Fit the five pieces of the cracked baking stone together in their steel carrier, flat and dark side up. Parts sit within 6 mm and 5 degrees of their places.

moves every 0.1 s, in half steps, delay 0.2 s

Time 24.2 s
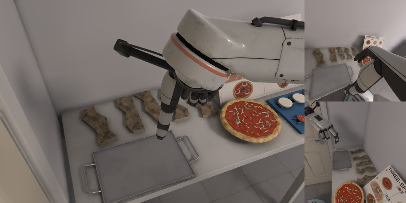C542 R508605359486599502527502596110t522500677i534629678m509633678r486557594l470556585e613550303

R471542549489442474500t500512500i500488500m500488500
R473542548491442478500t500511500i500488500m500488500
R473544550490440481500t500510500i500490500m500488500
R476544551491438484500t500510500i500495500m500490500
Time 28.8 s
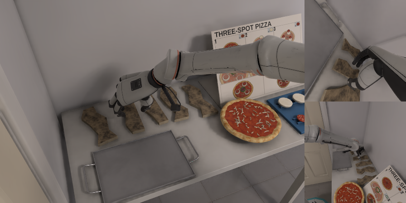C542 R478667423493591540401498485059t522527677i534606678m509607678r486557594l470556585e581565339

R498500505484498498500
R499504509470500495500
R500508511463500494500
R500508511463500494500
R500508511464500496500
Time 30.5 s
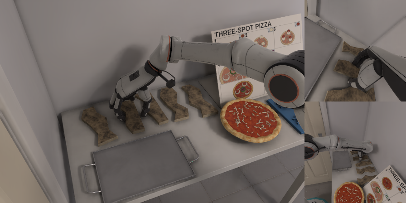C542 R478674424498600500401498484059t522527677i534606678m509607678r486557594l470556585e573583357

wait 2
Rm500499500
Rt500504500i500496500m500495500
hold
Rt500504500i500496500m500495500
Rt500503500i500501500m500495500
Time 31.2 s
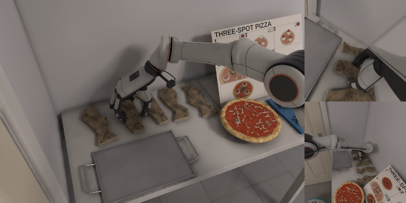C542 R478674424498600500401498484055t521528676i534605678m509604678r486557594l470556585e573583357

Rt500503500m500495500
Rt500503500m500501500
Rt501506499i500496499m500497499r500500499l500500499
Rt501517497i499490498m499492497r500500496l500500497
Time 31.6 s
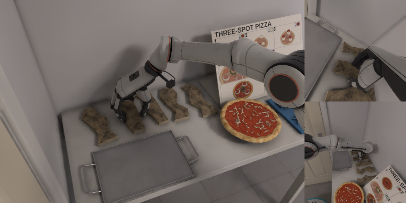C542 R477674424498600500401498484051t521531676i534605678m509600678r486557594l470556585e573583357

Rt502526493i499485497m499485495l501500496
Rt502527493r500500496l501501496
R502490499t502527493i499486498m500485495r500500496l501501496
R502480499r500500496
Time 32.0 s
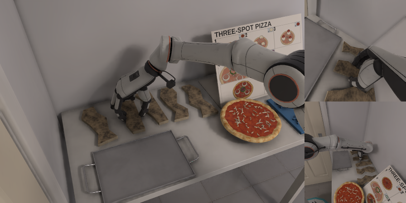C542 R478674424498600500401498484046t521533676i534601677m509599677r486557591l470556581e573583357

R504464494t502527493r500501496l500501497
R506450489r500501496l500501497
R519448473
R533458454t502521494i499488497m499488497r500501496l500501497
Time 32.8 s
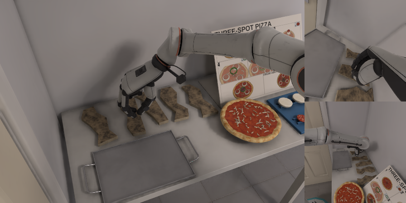C542 R486662411498600500401498484004t523559671i532585676m509583674r486557584l470557576e582568345

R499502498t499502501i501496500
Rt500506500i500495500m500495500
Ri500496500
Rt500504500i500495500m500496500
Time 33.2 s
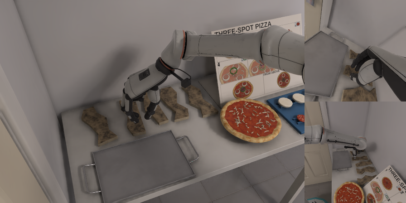C542 R487662409498600500401498484017t521548676i534587678m509585678r486557594l470555585e582567344

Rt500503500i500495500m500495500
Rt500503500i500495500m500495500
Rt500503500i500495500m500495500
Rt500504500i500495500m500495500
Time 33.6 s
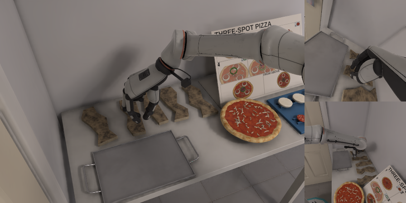C542 R487662409498600499401498484005t522553676i534581678m509579678r486557594l470555585e582567344

Rt500495500i500504500m500507500
R500498500503500501500t500488500i500512500m500514500
R497498503507500501500t500483500i500515500m500517500
R492500512517500504500t500482500i500516500m500518500
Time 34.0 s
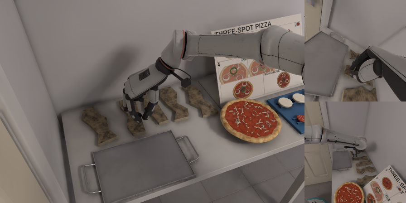C542 R487662409498600500401498484005t522553676i534580678m509579678r486557594l470555585e582567344

R486502519526500504500t500482500i500517500m500518500
R482504523531500506500t500487500i500514500m500514500
R480506526535500507500
R480512526535500507500
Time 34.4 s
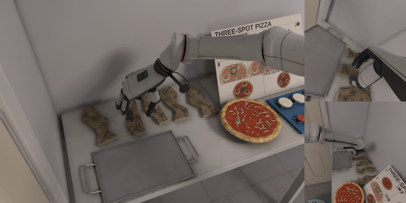C542 R484663414495599516401498483054t522529676i534604678m509605678r486557594l470555585e583566341

R483516522530502505500
R489516515521502504500
R495510509514500503500
R500506504
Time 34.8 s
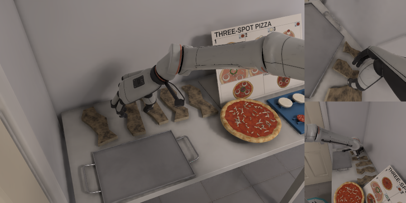C542 R480666420493593535401499484060t522526676i534607678m509607678r486557594l470555585e582565339

R501502502
R500500500503500501500
hold
hold
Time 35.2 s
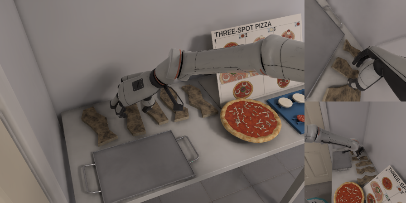C542 R479667421492592539401499484060t522526676i534607678m509607678r486557594l470555585e582565338

hold
R500498500496500500500
R499502503481498497500
R499506507468498496500
R500508511463498494500
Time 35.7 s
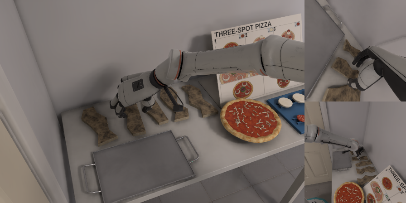C542 R479667421492592539401498484060t522526676i534607678m509607678r486557594l470555585e582565338

R500508511463498494500
R499508509463498494500
R500510506467498494500
R502510504481500497500
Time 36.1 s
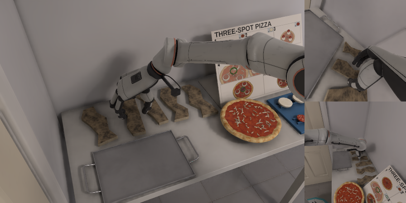C542 R479669422496599515402498482060t522526676i534607678m509607678r486557594l470555585e577573349

R502508499
R501508497
R501508497
R501510497
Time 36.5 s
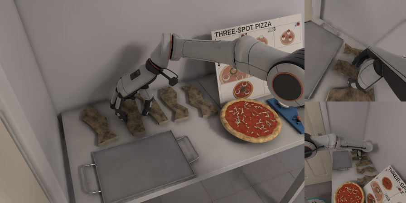C542 R479672422498600499402498482060t522526676i534607678m509607678r486557594l470555585e574581356

R502510499
R502510499
R502510499
R501498497
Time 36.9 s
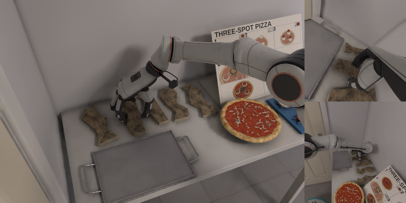C542 R479674422498600500402498482060t522526676i534607678m509607678r486557594l470555585e574581356

Rt499499500
hold
hold
hold
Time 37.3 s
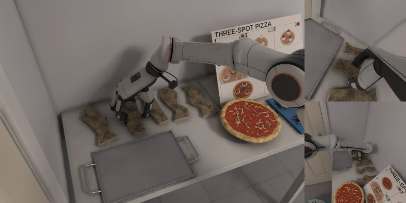C542 R479674422498600500402498482060t521526676i534607678m509607678r486557594l470555585e573582356

hold
Rt500504500i500495500m500496500
Rm500495500
Rt500504500i500495500m500495500
Rt500504500i500500499m500495500
Ri500501500m500495500
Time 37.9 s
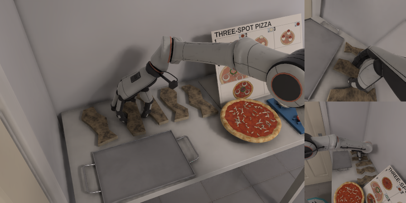C542 R479674422498600500402498482053t522529676i534604678m509603678r486557594l470555585e574581356

Rt500504500m500495500
Rt500499500m500495500
Rt500508499i499496500m500497499r500500499l500500499
Rt501519496i499490498m500492497r500500496l500500496
Rt502531492i499486497m499488495l501500496
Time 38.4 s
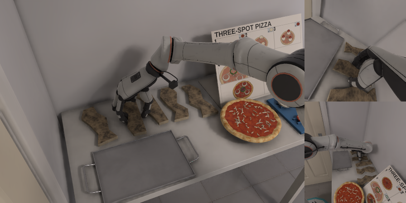C542 R479674422498600500402498482049t522530677i534604678m509597678r486557594l470555585e574581356

R500494500m499487495r500500496l501501496
R500486500t502530492i499486497m499485495r500500496l501501496
R503472497r500500496
R507456491r499501496l500501497
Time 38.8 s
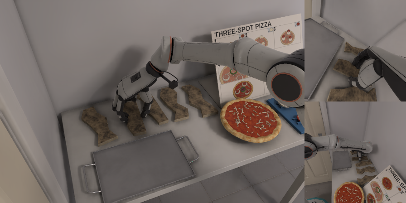C542 R479674422498600500402498482045t522533676i534601678m509597678r486557590l470556580e574582356

R515446479500498500500r499501496l500501497
R531450454
R545464433500496500500i498486497r500501496l500501497
R556478418500496500500
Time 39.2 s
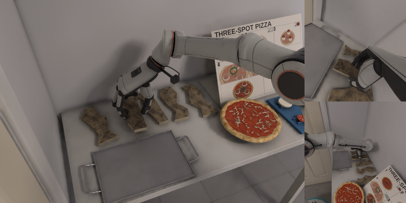C542 R480667420498600499402498481045t521533676i534601678m509597678r486557584l470557576e576578353

R560490410499496498500
R562496406499494498500r500502499l500501499
R562500406499494498500
R561502409499494498500
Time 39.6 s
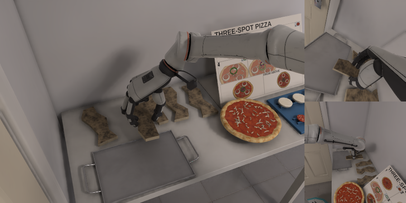C542 R491662404498600500402498479045t521533676i533601678m509597678r486558581l469558573e586564340

R556508418r499502499
R546518435497496499500
R531522454
R517516478
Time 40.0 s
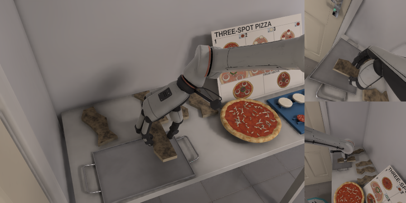C542 R504663384498600501403498476045t521533676i533601678m509597678r486560580l469559573e596555326

R506508493
R502504499
R502502499499498498500
hold
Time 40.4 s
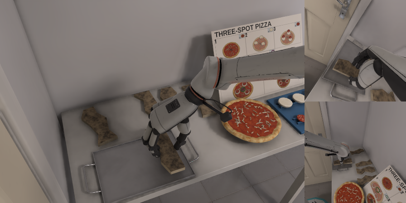C542 R508668378498600500403498475045t521533676i533601678m509597678r486561579l469559572e598554323

R502498499500500500500
hold
hold
R507498495503500501500
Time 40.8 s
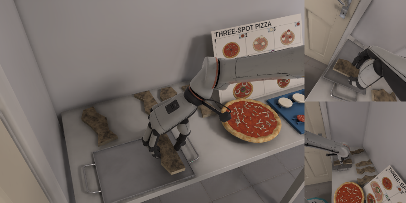C542 R508668378499600499403498474045t521533676i533601678m509597678r486561579l469559572e598554324

R511500491508500503500
R513502490508500503500
R512504493505500502500
R507512497503500501500
R504514498
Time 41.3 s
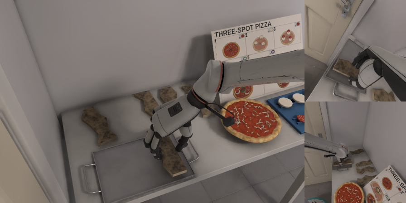C542 R510669377497600503403498474045t521533676i533601678m509597678r486561579l469559572e600553321

R503508497
R502502495
R502500495500500500500
R502502499496500500500
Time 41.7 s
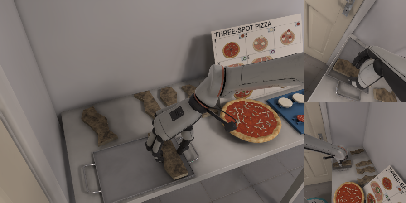C542 R511672377497600504403498474045t521533676i533601678m509597678r486561579l469559572e600553321

R501504502493500499500
R499506503494500496500t502522495i499490498m500489496
Rt501508499i500496500m500496499
R502498499t500499500i500501500m500501500
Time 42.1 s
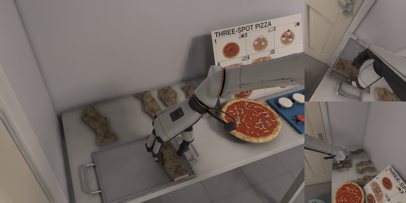C542 R511673376498600501403498474045t521533676i533601678m509597678r486561579l469559572e598554323

Rt500499500i500501500
Rt500499500i500502500m500502500
Rt500499500i500502500m500502500
Rt500498500i500502500m500502500
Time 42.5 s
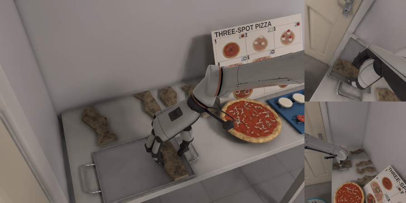C542 R511673376499600500403499474049t521531677i533603678m509599678r486561579l469559572e598554324

hold
Rt500499500i500499500m500503500r500499502l500499502
Rm500503500r500498506l501497504
Ri500499500r500498504l501497508
Rr500498509l501499505
Rl501500503
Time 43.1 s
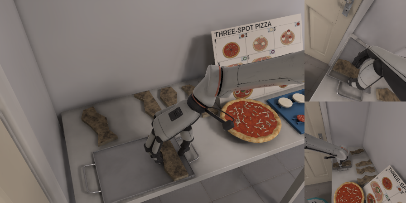C542 R511673376499600500403499474054t521529677i533604678m509604678r486559584l469556577e598554324

Rr500499506l501500502
R499492498502500490500r500500503l500500502
R495486498505500481500r500500503l500500502
R492486497506500478500l500500502
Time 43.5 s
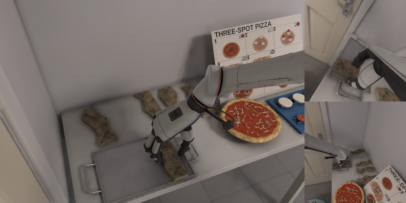C542 R511673376500600500403500474054t521529677i533604678m509604678r486557591l469556581e598554324

R495490498506500478500l501500502
R499494507505504485500
R504496514502506495500l501499501
R515498515
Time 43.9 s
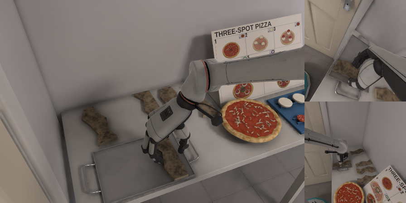C542 R510671376516599504405516475054t521529677i533604678m509604678r486557594l469556583e596554323

R524498511
R527498508
R525498507
R518500506
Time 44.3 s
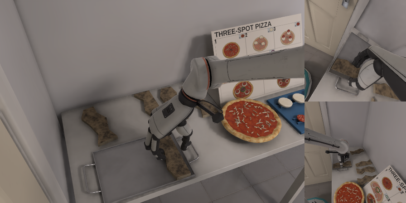C542 R514671379517599504404517477055t521529677i533605678m509604678r486557594l470555584e596554323

R510500504
R507500501
Ri500497499m500499499
hold
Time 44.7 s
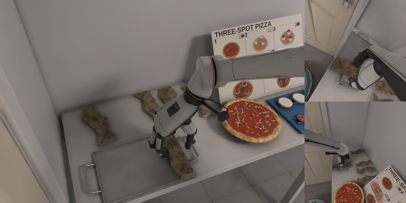C542 R516671380516599504404517477055t521529677i534606678m509605678r486557594l470555584e598554323

Ri500496499
R502498499
R499486498i500495500
R497474497t500496500i500499500m500502500
R491474499501500502500t500491500i500508500m500509500
R483480505503500503500t500490500i500511500m500510500
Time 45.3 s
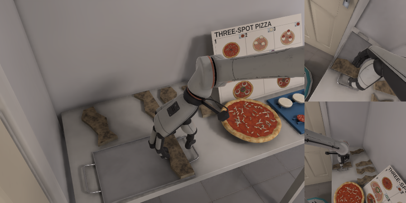C542 R516670380517599504404517477054t521529677i534604678m509604677r486557594l470555584e598554322

R461484516507498506500i500508500m500507500
R437484525508496509500
R416488533511494511500
R405494538514492513500i500501500
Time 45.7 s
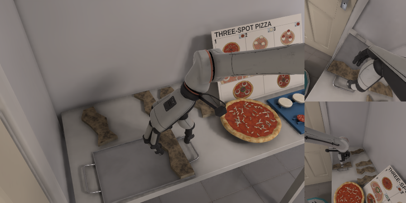C542 R512665382514599507404515477073t521519677i534613678m509614677r486557594l470555584e597554322

R402498539515492515500
R404500541515494515500
R402500539516494517500
R402500539518492516500
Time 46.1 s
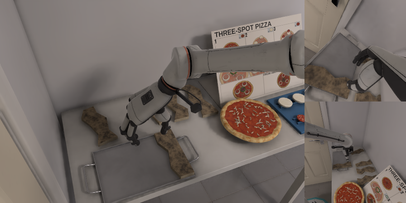C542 R491664391506599516404510473075t521518677i534614678m509614677r486557594l470555584e588558329

R402498539518492516500
R404500541518494516500
R407506537515494515500
R414514534515494515500
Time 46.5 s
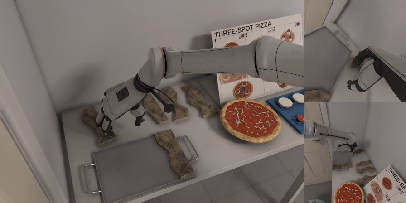C542 R469664400496596527405504469075t521518677i534614678m509614677r486557594l470555584e577566335

R437514526512494512500
R465510515508496508500
R483504507505498507500
R494502502
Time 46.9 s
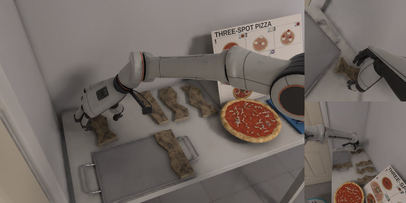C542 R451667408487593535406500465075t521518677i534614678m509615677r486557594l470555584e567575341

hold
R502498499
hold
hold
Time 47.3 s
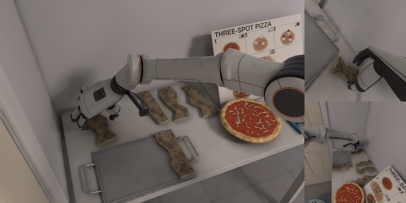C542 R448667409484591537406498465075t521518677i534614678m509615677r486557594l470555584e566576341

R499500503492500497500
R497502508479500491500
R497506512469500489500
R498508512467500488500
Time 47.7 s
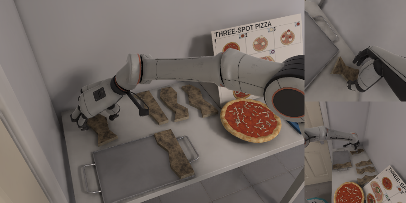C542 R448668409486593533406498465075t521518677i534614678m509615677r486557594l470555584e564580344

R498506512467500488500
R499506507469498489500
R500506504474500489500
R502508504482500494500
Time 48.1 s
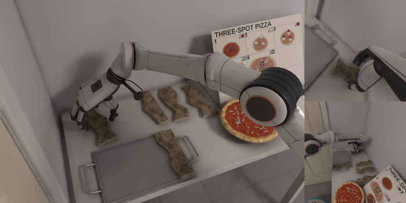C542 R448669410494599513406498465075t521518677i534614678m509615677r486557594l470555584e559592352

R502508499493500499500
R501510497
R501510497
R502510499
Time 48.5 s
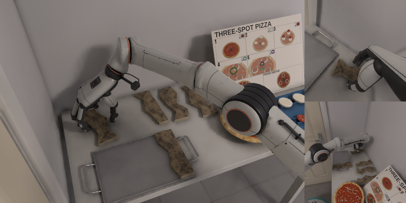C542 R448671411498600499407498464075t521518677i534614678m509615677r486557594l470555584e555606358

R502510499
R502510499
R502510499
R502498499
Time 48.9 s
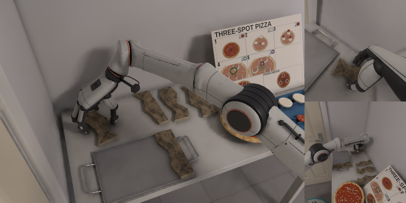C542 R448674411498600499407498464075t521518677i534614678m509615677r486557594l470555584e555606358

hold
hold
hold
hold
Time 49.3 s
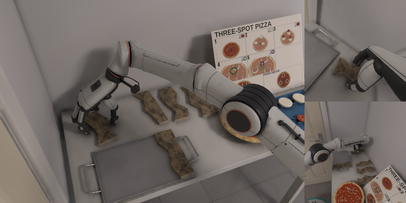C542 R448674411499600499407499464075t521518676i534614678m509615677r486557594l470555584e554607358

hold
Rt500503500i500497500m500498500
Rt500505500i500495500m500496500
Rt500505500i500495500m500496500
Rt500505500i500495500m500496500
Rt500504500i500495500m500496500
Rt500504500i500495500m500496500
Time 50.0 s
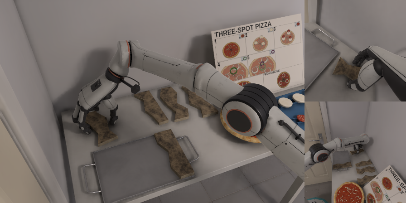C542 R448674411498600499407498464067t521522677i534609678m509611677r486557594l470555584e555606358

Rt500504500i500495500m500501500
Rt500504500i500496500
Rt500504500i500496500
Rt500505500i500496500
